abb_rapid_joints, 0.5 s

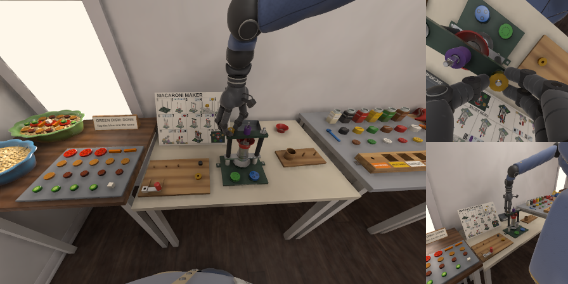R joints 134 20 -116 119 -62 31 56, 614 -1 239, 0 1 -100, -66 75 0, 20, tips 0 -22 176, 15 20 177, -15 20 177. Torso joints 544. Head 8 42. Camera 139 8 587, 74 10 -67, 14 -99 0
MoveAbsJ [134.4,20.1,-115.9,118.7,-61.6,31.5,55.9], vmax, fine, tool0;
g_MoveTo 19.6;
Set_thumb [0.0,-22.0,175.6];
Set_index [15.2,20.2,177.2];
Set_middle [-15.2,19.9,177.1];
Set_torso [544.1];
Set_head [7.9,41.8];

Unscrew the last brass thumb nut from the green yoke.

MoveAbsJ [137.7,18.2,-120.4,118.6,-56.4,33.0,1.7], vmax, fine, tool0;
g_MoveTo 4.9;
Set_thumb [0.0,-12.9,172.4];
Set_index [15.2,13.2,175.1];
Set_middle [-15.2,13.2,175.0];
